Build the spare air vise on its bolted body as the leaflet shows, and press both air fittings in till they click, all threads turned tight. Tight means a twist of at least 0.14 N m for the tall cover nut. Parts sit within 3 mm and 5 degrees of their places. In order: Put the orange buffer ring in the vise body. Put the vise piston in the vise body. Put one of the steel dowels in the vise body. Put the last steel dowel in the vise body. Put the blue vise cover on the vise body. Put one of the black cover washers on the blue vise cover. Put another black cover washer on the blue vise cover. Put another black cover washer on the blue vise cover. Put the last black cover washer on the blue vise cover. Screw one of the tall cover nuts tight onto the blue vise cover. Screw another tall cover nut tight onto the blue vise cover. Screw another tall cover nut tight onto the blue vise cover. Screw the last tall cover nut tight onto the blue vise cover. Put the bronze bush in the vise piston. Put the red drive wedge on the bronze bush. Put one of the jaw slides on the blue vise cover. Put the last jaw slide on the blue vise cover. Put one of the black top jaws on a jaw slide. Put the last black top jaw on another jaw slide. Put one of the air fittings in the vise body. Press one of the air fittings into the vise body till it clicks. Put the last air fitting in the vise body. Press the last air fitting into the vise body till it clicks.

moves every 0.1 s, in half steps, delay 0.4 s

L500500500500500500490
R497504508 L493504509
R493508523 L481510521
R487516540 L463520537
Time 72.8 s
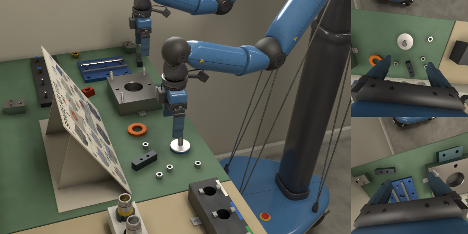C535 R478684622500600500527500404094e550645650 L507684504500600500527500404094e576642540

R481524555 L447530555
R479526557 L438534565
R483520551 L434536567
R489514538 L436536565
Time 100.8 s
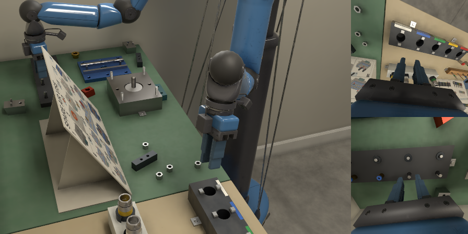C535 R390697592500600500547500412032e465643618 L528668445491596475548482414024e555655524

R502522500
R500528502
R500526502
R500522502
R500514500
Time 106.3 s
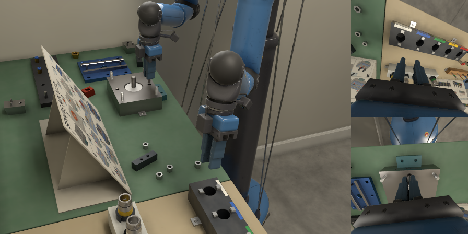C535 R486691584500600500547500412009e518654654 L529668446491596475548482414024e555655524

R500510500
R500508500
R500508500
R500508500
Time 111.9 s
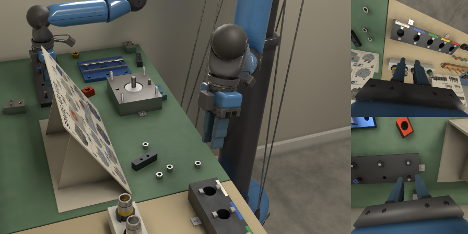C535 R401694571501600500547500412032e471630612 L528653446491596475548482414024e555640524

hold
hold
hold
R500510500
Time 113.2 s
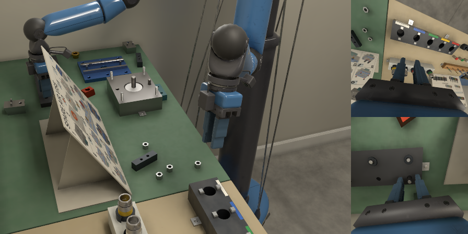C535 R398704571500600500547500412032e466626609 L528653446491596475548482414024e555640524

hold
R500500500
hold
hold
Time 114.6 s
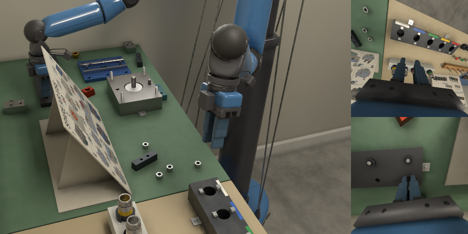C535 R398704571500600500547500412009e466626609 L528653446491596475548482414024e555640524

R602478507
R606484506
R604486506
R604486506
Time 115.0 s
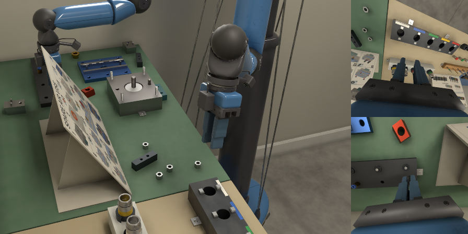C535 R409694571499600500547500412009e475632613 L528653445491596475548482414024e555640524

R604486506
R602486507
R596488506
R581496503
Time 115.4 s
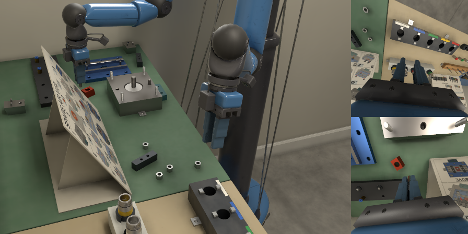C535 R431690572499600500547500412009e492639621 L528653446491596475548482414024e555640524

R561506504
R535516503
R512520500
R502512500
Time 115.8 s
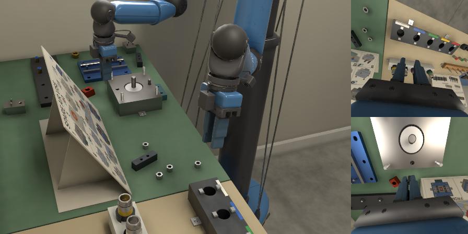C535 R453687573499600500547500412009e506641630 L528653446491596475548482414024e555640524

hold
R500500500
hold
hold
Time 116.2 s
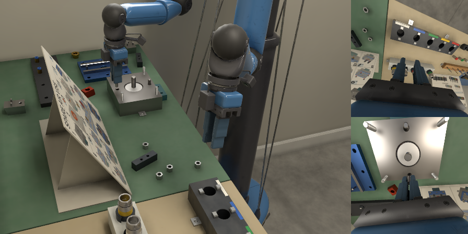C535 R459690574500600500547500412009e510641635 L528653446491596475548482414024e555640524

hold
hold
R500502500
R502506500
R502508502
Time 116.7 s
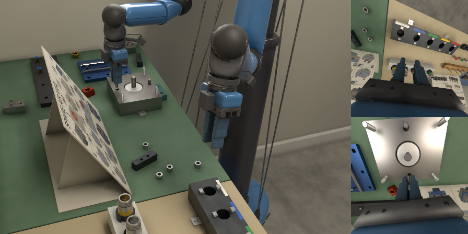C535 R459691574500600500547500412009e510641635 L528653446491596475548482414024e555640524

R502508502
R500508500
R500508500
R500508500
R500510500
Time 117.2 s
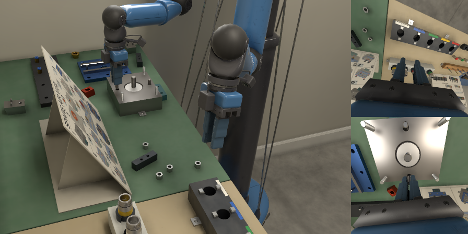C535 R459692574500600500547500412009e510641635 L528653446491596475548482414024e555640524

R500512500
R500510500
R500508500
R500508500
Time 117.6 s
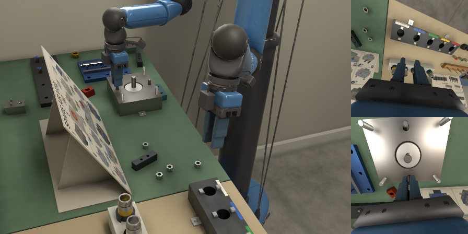C535 R460693574500600500547500412009e510641635 L528653446491596475548482414024e555640524

R500506500
hold
hold
R500502500500498500510
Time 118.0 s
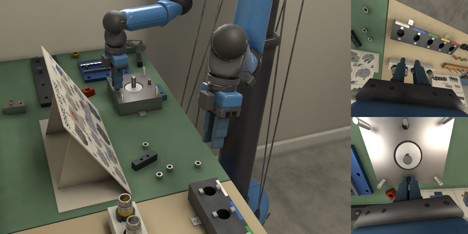C535 R460696574500600500547500412009e510641635 L528653446491596475548482414024e555640524

R500500500500498500509
hold
hold
hold
R500500500
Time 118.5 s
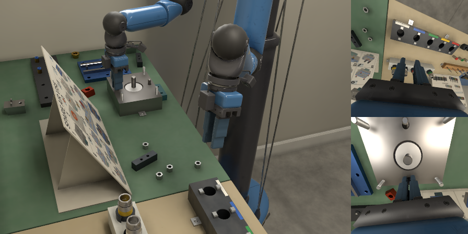C535 R460697574500600500547500412009e510641635 L528653446491596475548482414024e555640524

hold
hold
hold
hold
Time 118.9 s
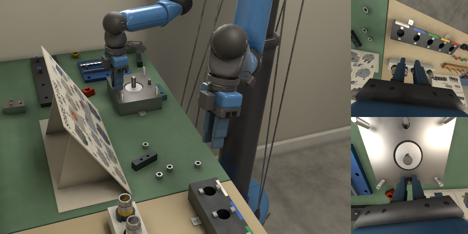C535 R460697574500600500547500412018e510641635 L528653446491596475548482414024e555640524

R500478500
R499454504500502500540
R490442528500502500540
R479444557500504500540
R472466580500506500540
R466490595500506500540
R465506601502506500540
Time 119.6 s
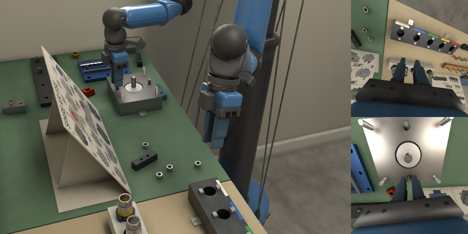C535 R459692574500600500547500412018e510641635 L528653446491596475548482414024e555640524

R465512601502506500530
R465516599502506500500
R464522597502506502500
R466526595502506502500
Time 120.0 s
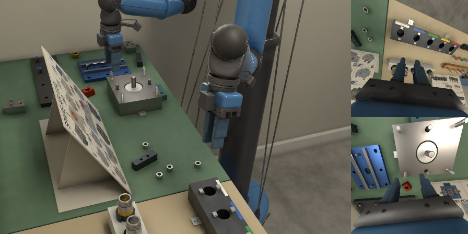C535 R453684590500600499544499410058e515641639 L528653446491596475548482414024e555640524

R468528591502506500500
R475536570502506502500
R484544545
R493540523
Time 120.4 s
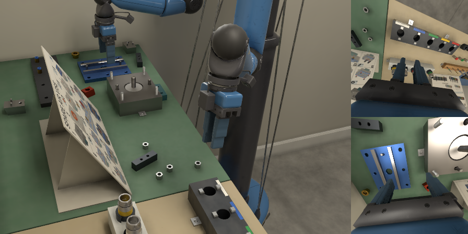C535 R446687612500600499540499408088e521640638 L528653446491596475548482414024e555640524

R497528508
R500514502
R500504500500500500500
hold
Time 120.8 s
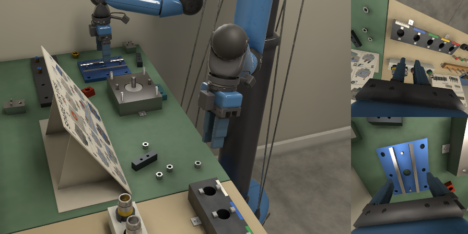C535 R440695627500600500536500407088e520640635 L528653446491596475548482414024e555640524

hold
hold
R500510500
R500522500
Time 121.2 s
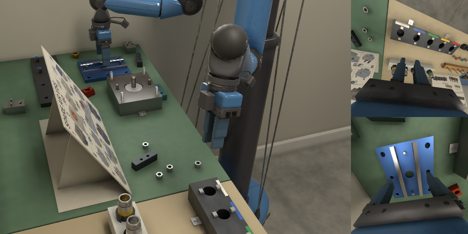C535 R440699628500600500536500407088e520641635 L528653445491596475548482414024e555640524

R500528500
R500530500
R500524500
R500516500
hold
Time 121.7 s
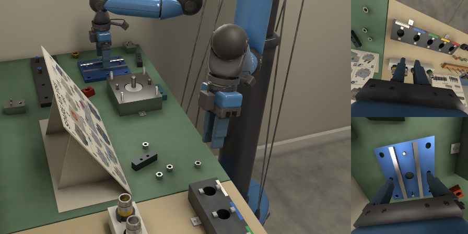C535 R440702629500600500536500407088e520641635 L528653446491596475548482414024e555640524

hold
R502498500500500500466
R502500500
hold
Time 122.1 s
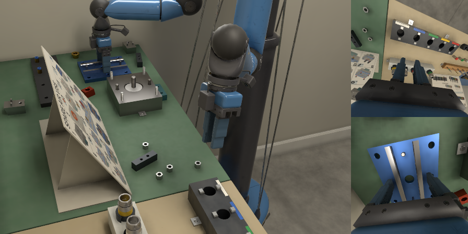C535 R440707628500600500536500407088e519641635 L528653446491596475548482414024e555640524

hold
hold
hold
hold
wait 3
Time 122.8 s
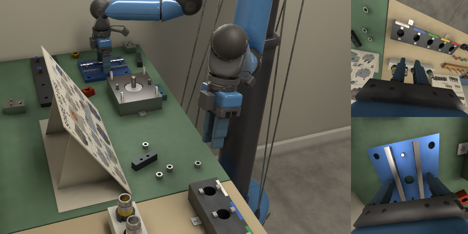C535 R440707628500600500536500407088e520641635 L528653446491596475548482414024e555640524

hold
hold
R500478500
R500452500
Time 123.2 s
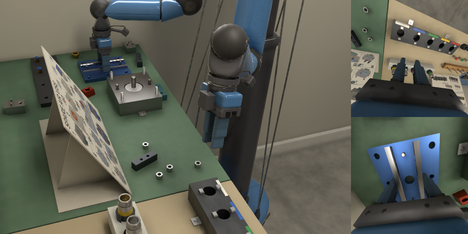C535 R440707629500600500536500407066e520641635 L528653446491596475548482414024e555640524

R499418494500496502500
R506392487500490502500
R519400473500476502500
R529426460500464502500
R534452453500458500500
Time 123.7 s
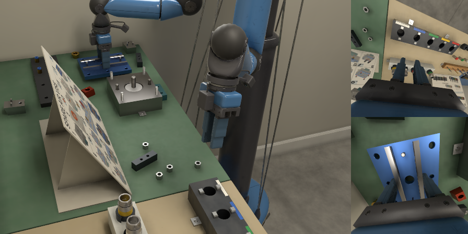C535 R440701628501600500536500407066e520641635 L528653446491596475548482414024e555640524

R532468449498456500500
R532478449498454500500
R532478449500454500500
R534478449500454500500
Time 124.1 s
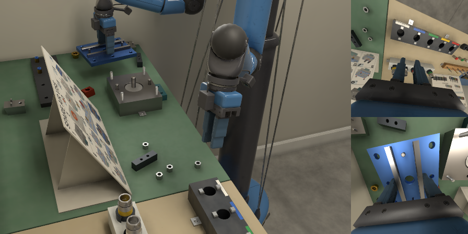C535 R445684622500600501555501417066e522640636 L528653446491596475548482414024e555640524

R536480449498454500500
R536482449498456500500
R534484449498456500500
R534486449500454500500
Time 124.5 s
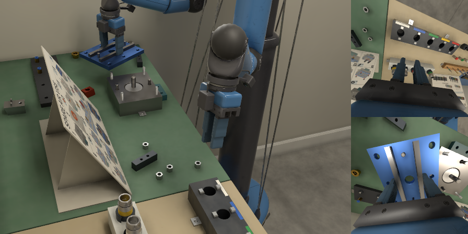C535 R452681611500600501581500441066e524640640 L528653446491596475548482414024e555640524

R534486449500454500500
R533486447498454500500
R533490447498454500500
R536490449498456500500
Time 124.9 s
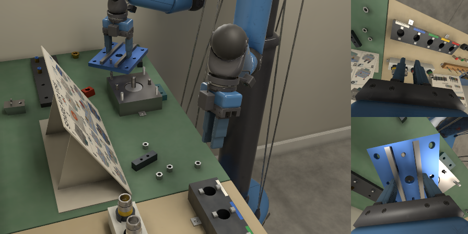C535 R460679599500600500596500473066e524640643 L528653446491596475548482414024e555640524

R534492449498456500500
R528504456500462500500
R524516465500470500500
R514520480498482500500
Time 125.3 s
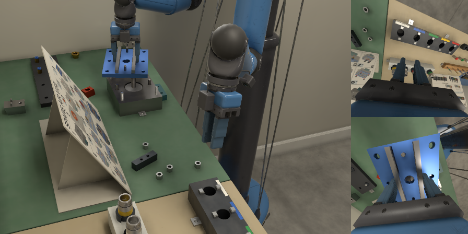C535 R467678588500600500600500508066e520640645 L528653446491596475548482414024e555640524

R503516492498494500500
hold
R500494500
hold
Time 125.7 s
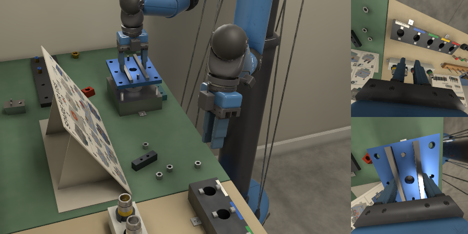C535 R473682579500600500594500534066e516640644 L528653445491596475548482414024e555640524

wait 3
R502492500
R502494500
R504498499
R504502499
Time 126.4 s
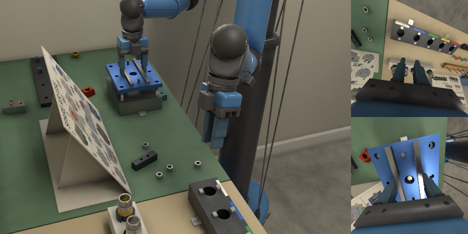C535 R473685579500600500594500535066e516640645 L528653445491596475548482414024e555640524

R502502500
R500500502
R500500502
R502502500
R502502500
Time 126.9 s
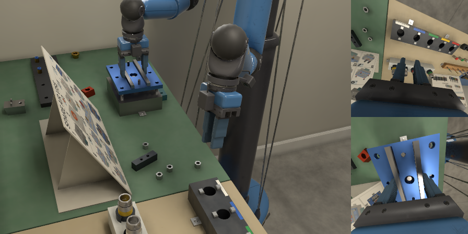C535 R473686579500600500594500535066e516640645 L528653446491596475548482414024e555640524

R502500500
R502500502
R502500502
R500502500
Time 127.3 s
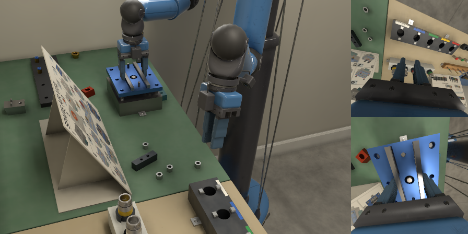C535 R473688579500600500594500535066e517640645 L528653446491596475548482414024e555640524

R500500500
R502500500
R502502500
R502502500
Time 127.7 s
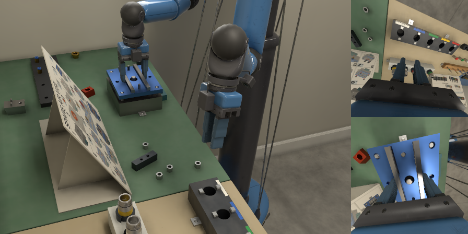C535 R473690579500600500594500535066e517640646 L528653446491596475548482414024e555640524

R500500500
R502498500
R502496500
hold
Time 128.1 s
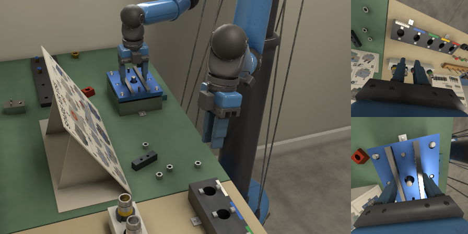C535 R473693579500600500594500535066e517640646 L528653445491596475548482414024e555640524

hold
R502502500500500500510
R502500500500500500508
hold
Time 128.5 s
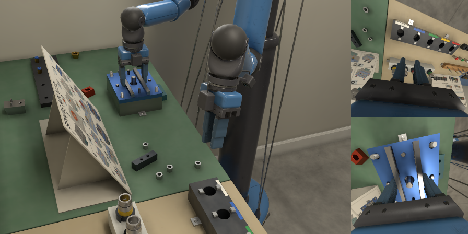C535 R473694579500600500594500535066e517640646 L528653446491596475548482414024e555640524

hold
hold
hold
hold
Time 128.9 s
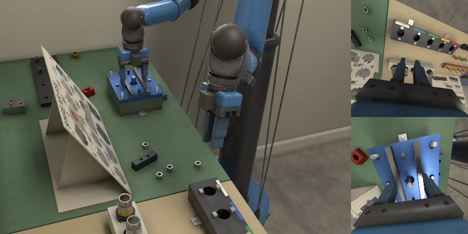C535 R473694579500600500594500535070e517640646 L528653446491596475548482414024e555640524

R500500502
hold
hold
R500496500
R500478502
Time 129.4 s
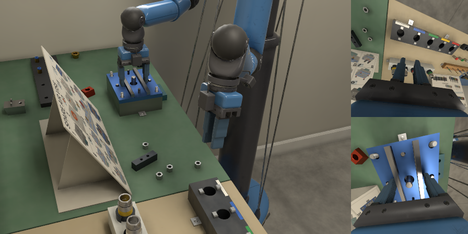C535 R473694579500600500594500535074e517640646 L528653446491596475548482414024e555640524

R495460505500502500471
R472452518500512500500
R448454533500522500500
R430476548500532500500
R419502555500538500500
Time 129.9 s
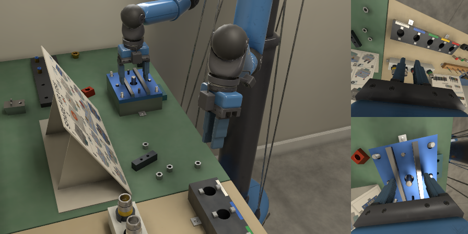C535 R473691579500600500594500535074e517640646 L528653445491596475548482414024e555640524

R413512558500538500500
R413514558502538502500
R413514558502538502500
R413514558502538502500
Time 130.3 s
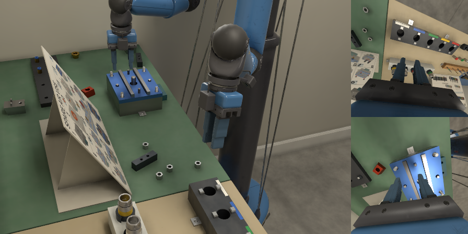C535 R461684587500600499599500517045e518640643 L529653446491596475548482414024e555640524

R413512558502540502500
R413512558500540502500
R413514558500538502500
R413514558502538502500
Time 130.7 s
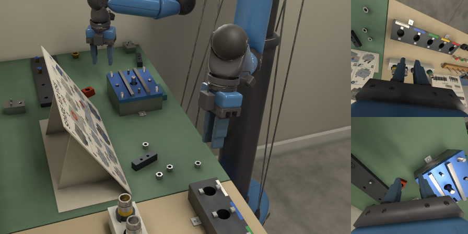C535 R442687600501600499599499488045e514641636 L528653446491596475548482414024e555640524

R413512558502538500500
R413512558500540500500
R413512558500540502500
R413512558502538502500
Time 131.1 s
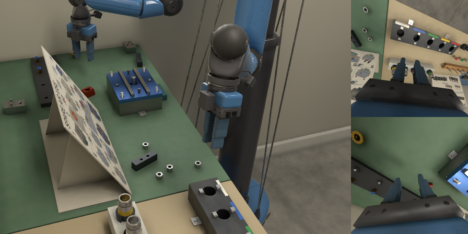C535 R423690613500600499591499459045e502641632 L528653446491596475548482414024e555640524

R415512558502536502500
R420512553500536502500
R435516543500530502500
R452522533500522500500
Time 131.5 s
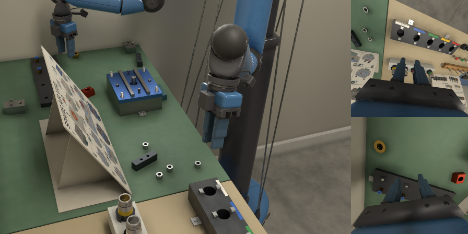C535 R404693626501600499575499434045e486638632 L528653446491596475548482414024e555640524

R474524518502512500500
R491520505
R500512500500500502500
hold
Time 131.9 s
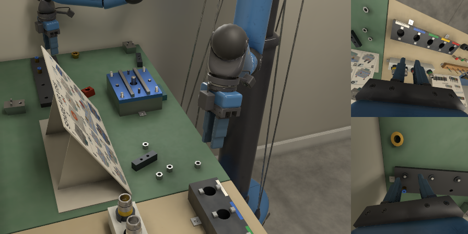C535 R388697637500600499557499418045e469632635 L528653446491596475548482414024e555640524

hold
hold
hold
R500514500
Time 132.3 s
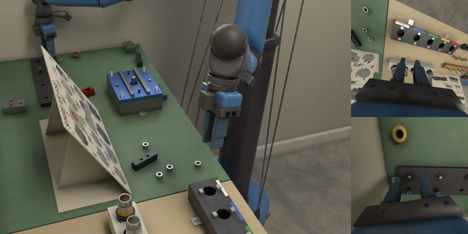C535 R386701638500600500554500416045e465629636 L528653446491596475548482414024e555640524

R500528500
R502530500
R502522502
R500512502
R500502500
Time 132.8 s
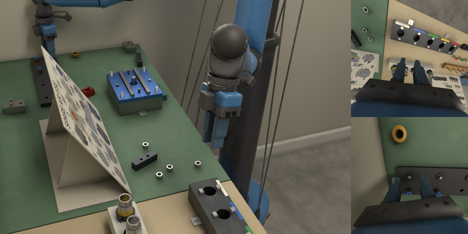C535 R386702638500600500554500416045e465630636 L528653446491596475548482414024e555640524

hold
R500500500500502500466
R500500500
hold
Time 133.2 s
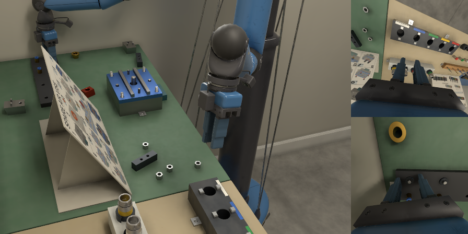C535 R386707638500600500554500416045e464629636 L528653446491596475548482414024e555640524

hold
hold
hold
hold
hold
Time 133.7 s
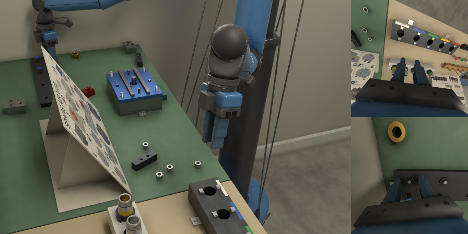C535 R386707638500600500553500415039e464629636 L528653446491596475548482414024e555640524

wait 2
R500480500
R508460497
R535456487
R563462475
R583470469
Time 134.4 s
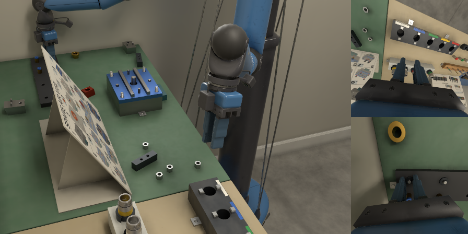C535 R386707638500600500553500416021e464629636 L528653446491596475548482414024e555640524

R592480466
R594486463
R594488463
R592488464
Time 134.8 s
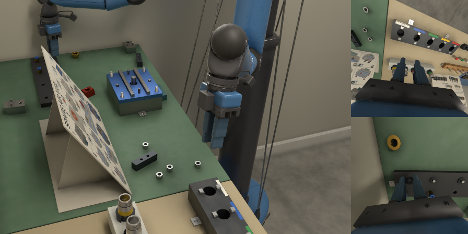C535 R393698636500600500553500415021e473634635 L528653446491596475548482414024e555640524

R594488463
R594486463
R594486463
R594486465
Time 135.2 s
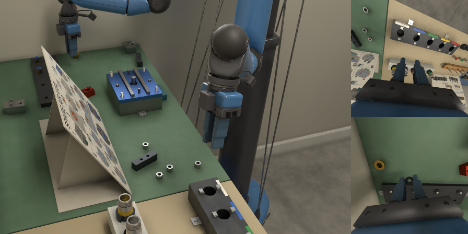C535 R413694628499600500553501415021e493640633 L529653446491596475548482414024e555640524

R594486465
R592486464
R592488464
R592488466
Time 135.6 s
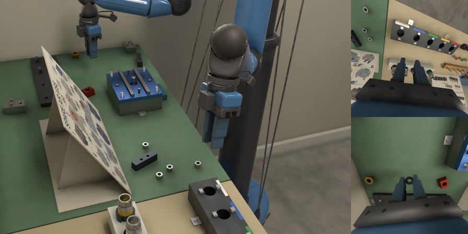C535 R434691619500600500553501415021e512641635 L528653446491596475548482414024e555640524

R592486466
R590486466
R582490467
R567498473
